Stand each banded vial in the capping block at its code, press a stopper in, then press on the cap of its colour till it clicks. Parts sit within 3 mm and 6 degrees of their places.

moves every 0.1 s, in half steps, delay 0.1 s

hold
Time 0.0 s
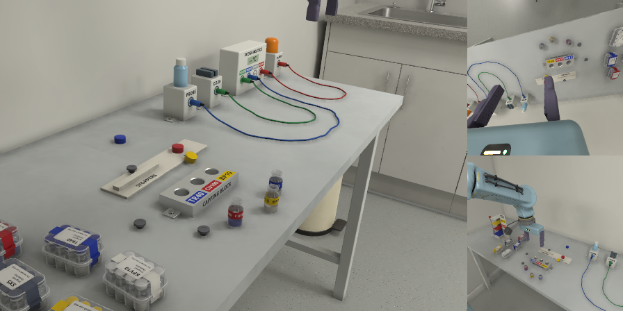C525 R532526426499600501451500413072e602448392

B504500500
B513500500
B521500500
B519500500
hold
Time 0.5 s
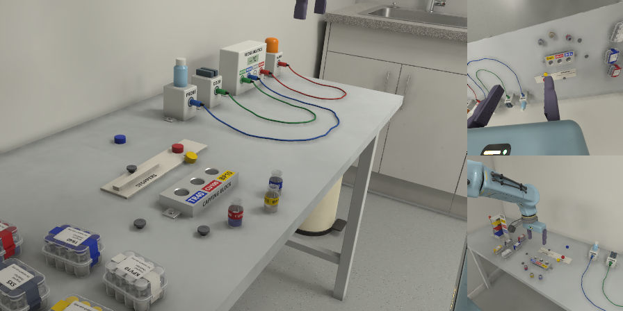C525 R526526430499600500451500413072e596448396

hold
hold
hold
hold
hold
R498520496500500500460
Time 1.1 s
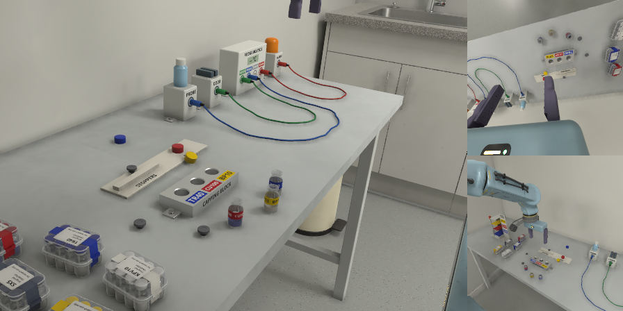C525 R526526429499600500451500413072e596448396

R497544492
R495570487
R495586485
R494594483
R492598482
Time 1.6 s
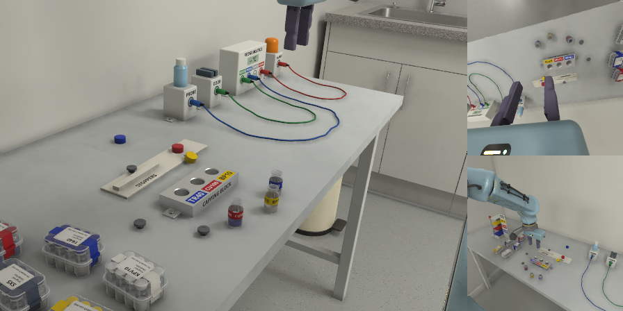C525 R525542427499600500451500413032e589451399

R494598483
R494598483
R494598480499500499500
R492596482
R495592485
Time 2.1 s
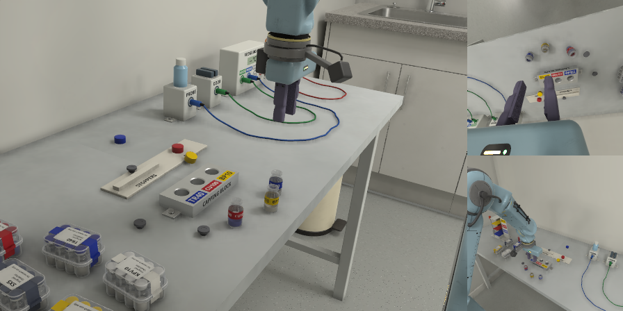C525 R523569422500600500451500413032e573459406

R497584486
R497568489
R497548492
R498522496
R500506500
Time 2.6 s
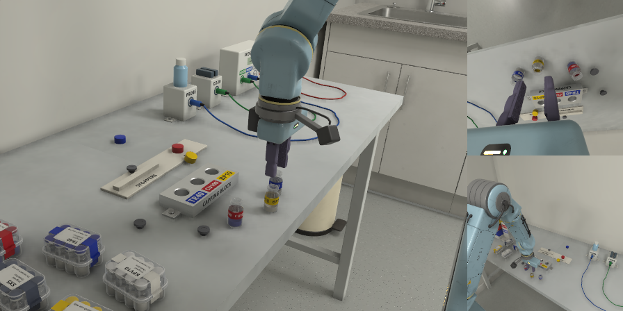C525 R522588419500600499451499413032e562467409

hold
hold
hold
R499520504
R499540507
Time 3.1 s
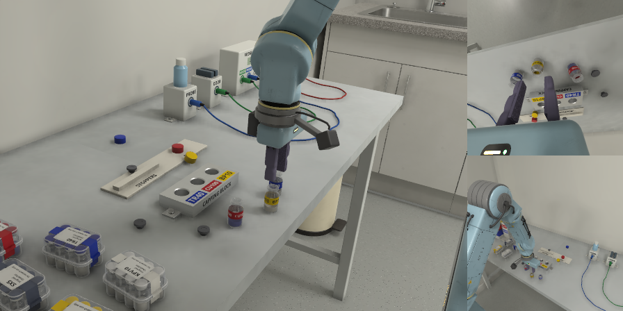C525 R522589419500600500451500413032e561468410

R497552506
R500550500
R501534499
R500516500501500499468
R500504503
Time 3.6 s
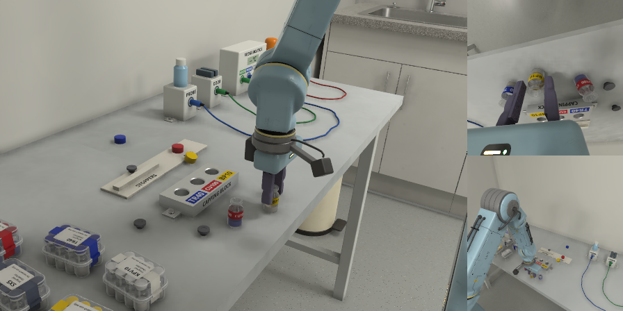C525 R522600420500600500451500413031e554475412

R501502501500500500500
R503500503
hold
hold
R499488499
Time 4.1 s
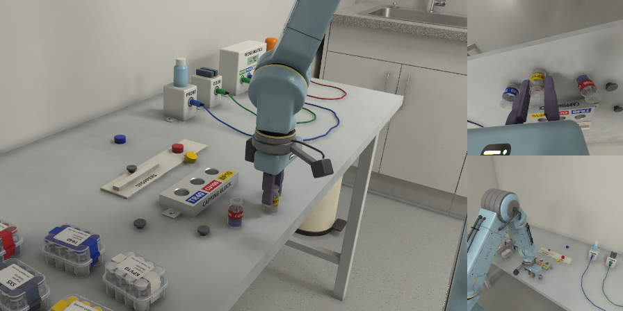C525 R522600420500600500451500413022e554475412

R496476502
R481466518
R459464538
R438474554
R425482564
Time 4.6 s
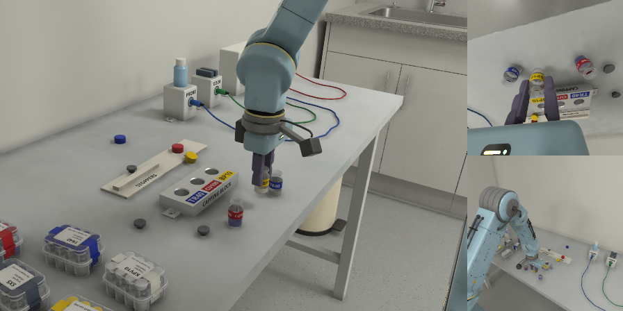C525 R514592427500600500451500413023e557473414

R421488569
R427490563
R441496551
R459502535
R481504517e495516514
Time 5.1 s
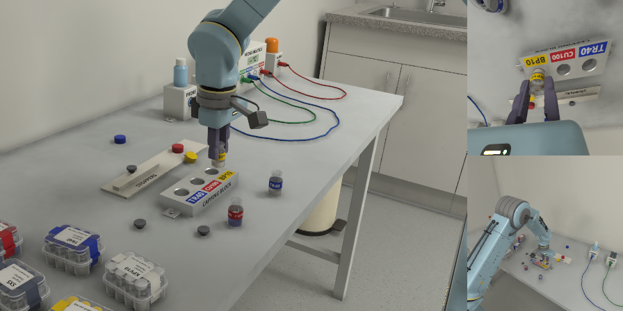C525 R497590442500600500451500413022e551483421

hold
hold
hold
hold
R499510501
R497520500
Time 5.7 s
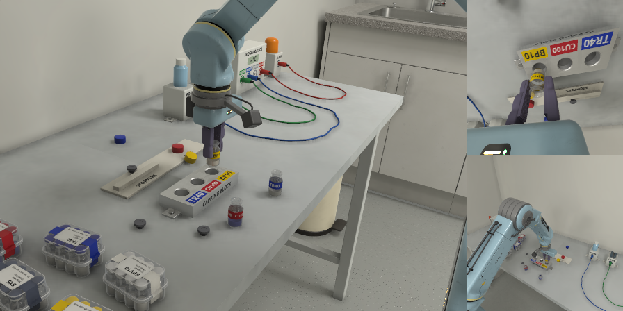C525 R496590443500600500451500413022e551484423

R497530500
R500532500
R500526500
R500516497500500500510
hold
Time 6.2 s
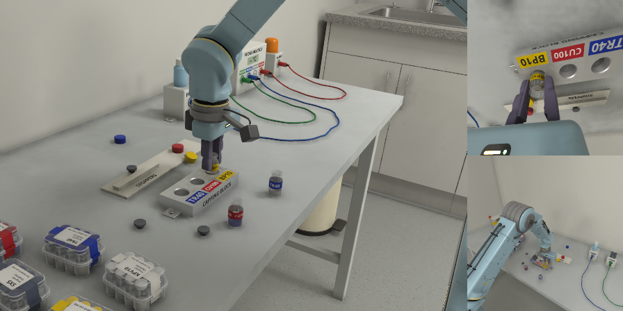C525 R496597443500600500451500413022e548488424

hold
hold
hold
hold
R499496499
R499488499
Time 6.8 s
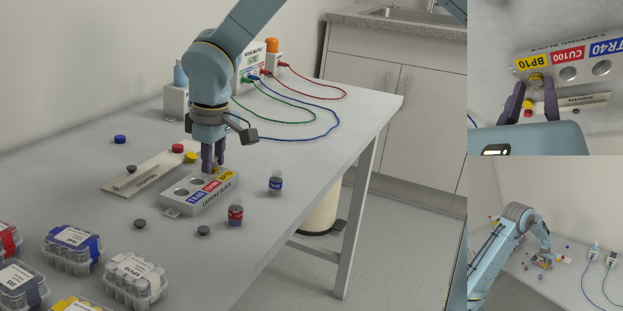C525 R496598442500600500450500413032e548488424

R499470499
R503456497
R525458491
R551472484
R574488480
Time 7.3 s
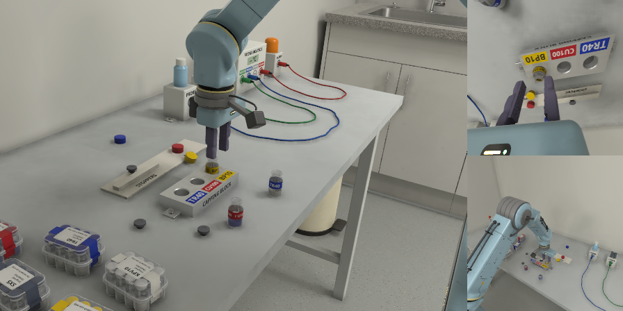C525 R501589440500600500451500413032e554480421

R587498475
R591502473
R581504475
R562510481
R538514489
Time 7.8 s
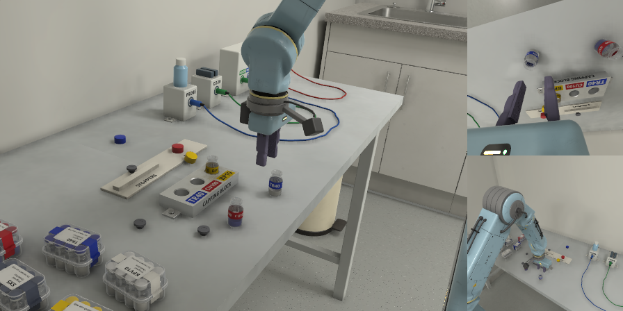C525 R522590434500600500450500413032e563470418

R520512494
R507504498
hold
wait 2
R501506501
R501516501
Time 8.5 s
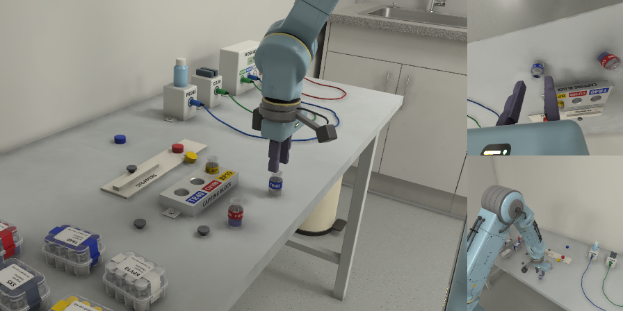C525 R525591433500600500451500413032e563471419

R501534501
R500544500
R500534500
R500516500500500500468
R501506501
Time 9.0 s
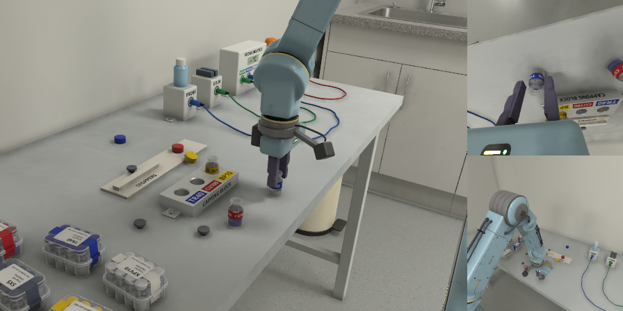C525 R525599434500600500451500413032e558476421

hold
R501500501
hold
hold
R500488500
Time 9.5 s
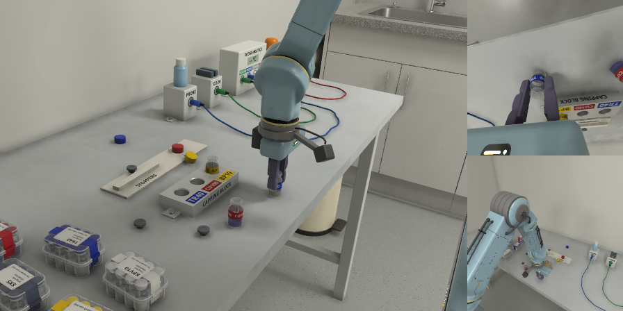C525 R525600434500600500451500413022e558476421

R497474500
R479464494
R453462486
R424472478
R409486474
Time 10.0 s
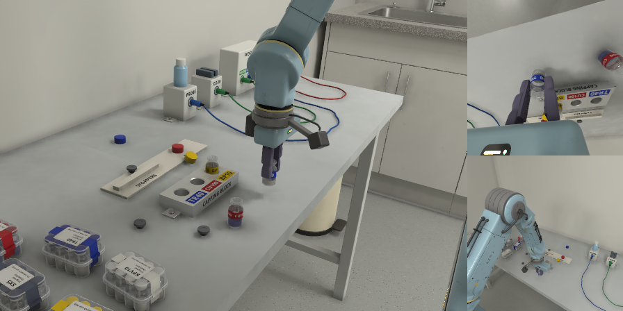C525 R518592432500600500451500413022e559473417

R400494472
R402494470
R406498471
R412502474
R433508481
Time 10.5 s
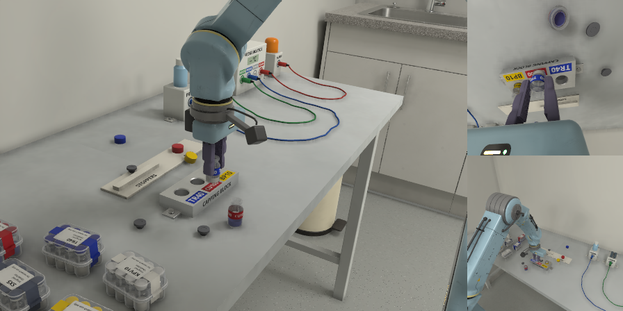C525 R492590424501600500451500413022e546483411

R457514487
R480512495
R493506499
hold
hold
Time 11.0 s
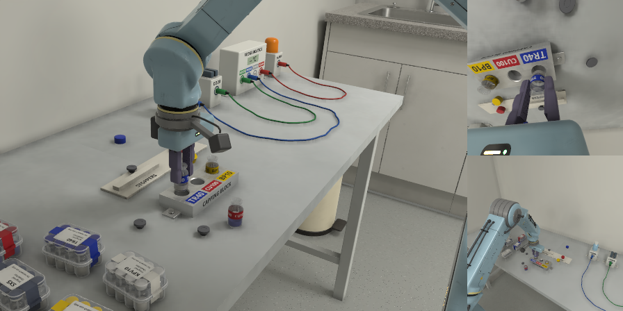C525 R484592422500600500451500413022e542487410

hold
R500504500
R500510500
R500522500
R500530500
R499526501
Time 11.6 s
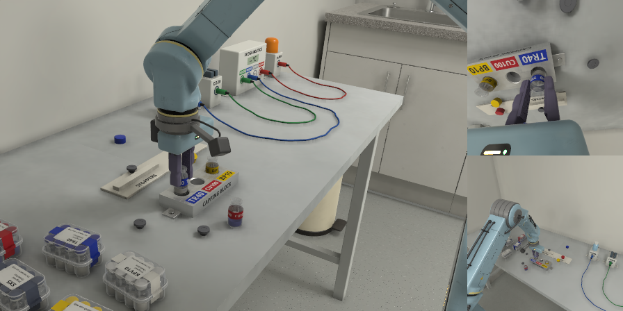C525 R484595422500600500450500413022e541489410

R499516501501500501510
hold
hold
hold
hold
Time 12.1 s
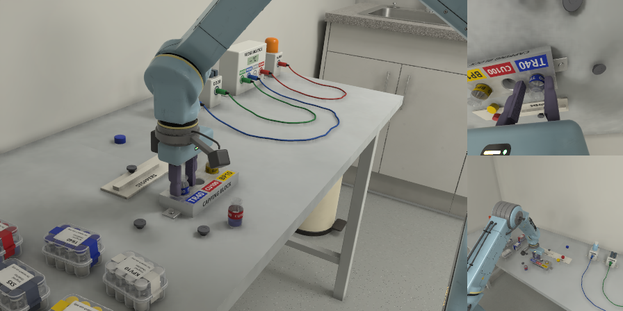C525 R484599422500600500451500413032e540490410

hold
R500496497
R498490496
R497468497
R503450497e523472502
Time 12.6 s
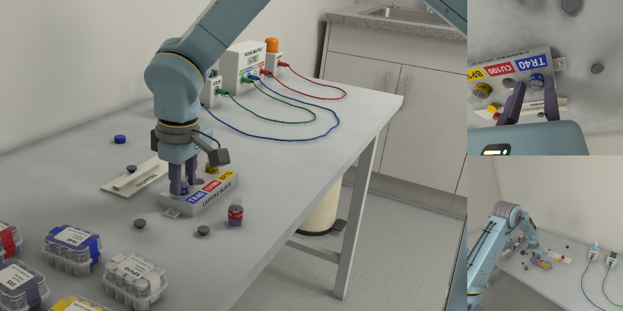C525 R484597421500600500451500413032e541488409

R519456488e527464498
R539474476
R554488460
R567498453
R568502454
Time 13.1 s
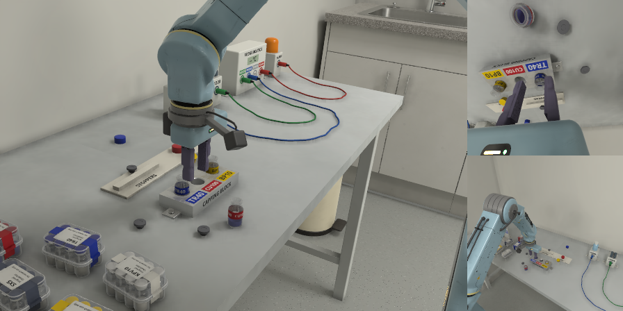C525 R493589415500600500450500413032e549477406

R563504460
R547510470
R531514479
R512510490
hold
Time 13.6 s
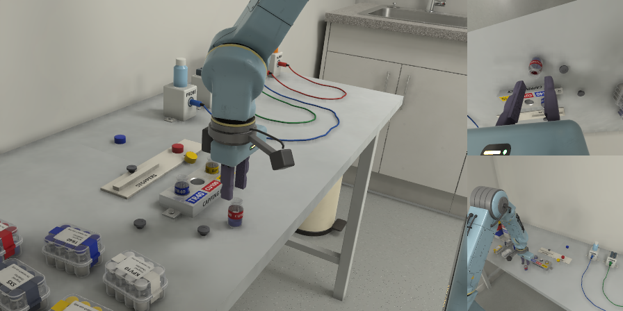C525 R506591406500600500451500413032e551473402

hold
hold
hold
R503506503
R506514506
R504530504
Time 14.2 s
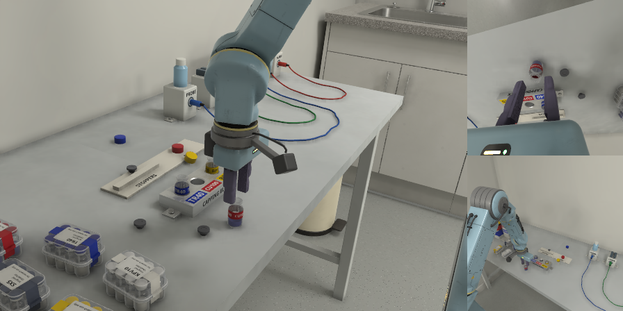C525 R506593407500600500451500413032e551474402

R501544501
R501536499
R500516500500500500468
hold
R500500503
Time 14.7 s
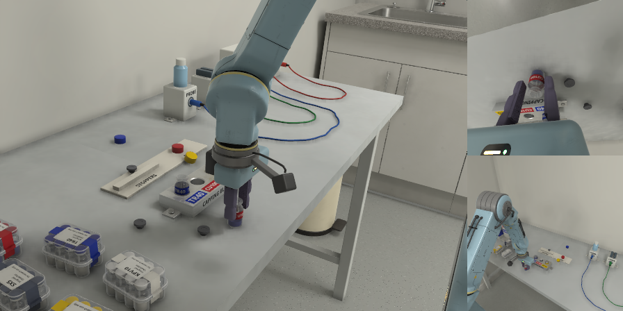C525 R507600407500600500450500413024e547478403

R501500501
hold
hold
R500488500
R497476503
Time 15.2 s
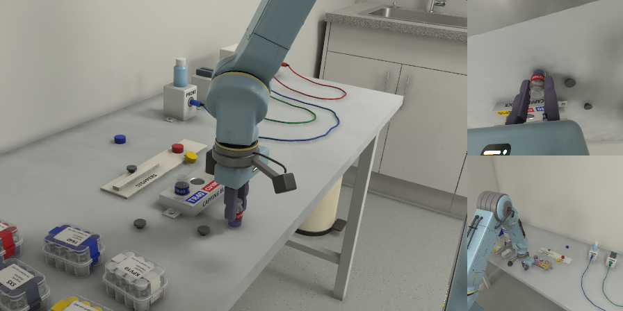C525 R507599407500600500450500413022e547478403

R488464519
R476458537
R461466559
R450482574
R444494579
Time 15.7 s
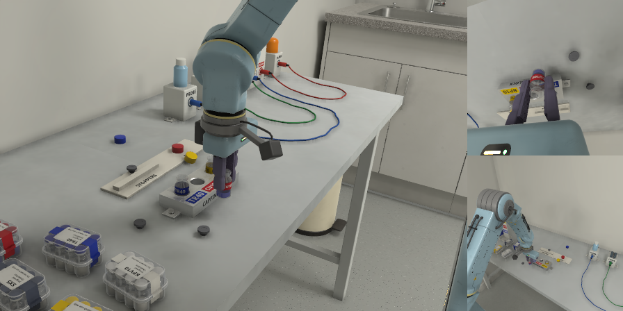C525 R499590419500600500451500413022e550477409

R448500575
R460510556
R476518537
R489512514
R497504503
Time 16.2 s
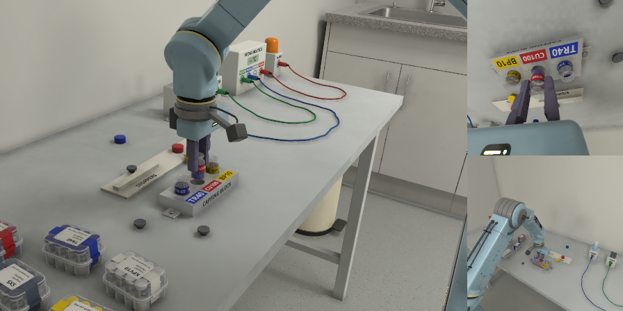C525 R490592432500600500450500413022e546485416

hold
hold
R500500500
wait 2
R501504501
R501508501
R501520501
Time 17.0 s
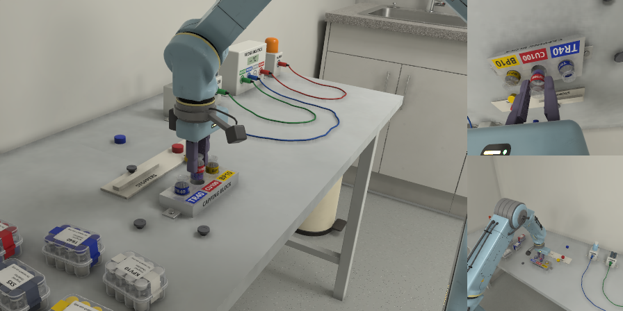C525 R490593432500600500451500413022e546486416

R500528500
R499524499
R499516499500500500510
R500506500
hold
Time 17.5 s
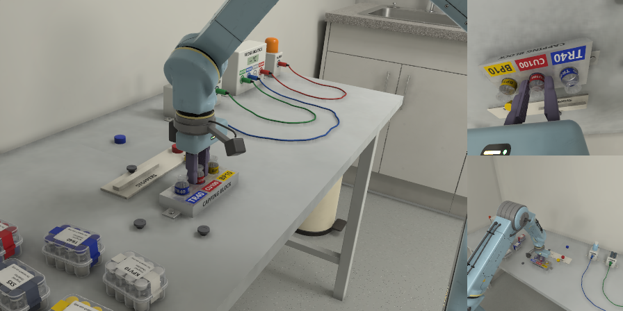C525 R490598432500600500451500413033e544489417

hold
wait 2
R499496499
R498488496
R498470496
R500452494500500500495
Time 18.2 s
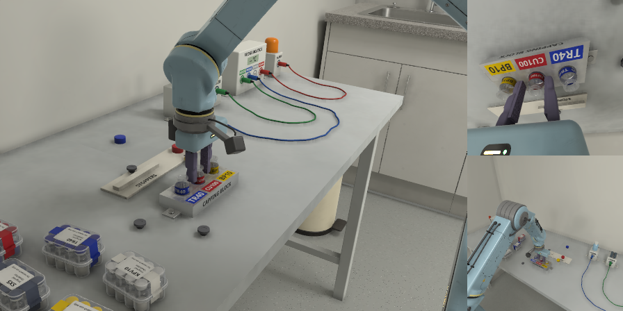C525 R490595431500600500451500413032e545487416

R504454473
R508468445
R510494416
R514516401
R514528398
